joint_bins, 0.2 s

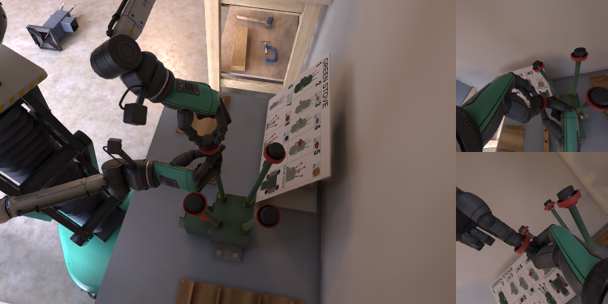R joints 18 1 -60 74 74 23 24, 454 223 343, 29 96 -2, 95 -28 17, 0, tips 17 46 121, 25 53 126, 5 41 118, -10 43 56, -22 42 51. L joints 89 57 -103 128 40 -93 124, 439 210 400, 18 -6 -98, -69 -72 -8, 20, tips 15 -29 124, 23 -64 126, 5 -63 125, -10 -40 61, -21 -40 55. Torso joints 451. Base. Camera 633 -29 883, -26 42 -87, 84 55 2

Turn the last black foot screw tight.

129 128 128 127 128 128 129 0 128 128 128 128 128 128 128 128 128 128 128 128 128 128 128 132 139 120 135 116 149 104 12 127 133 132 129 125 130 128 125 129 128 128 126 128 128 128 128 128 128 128
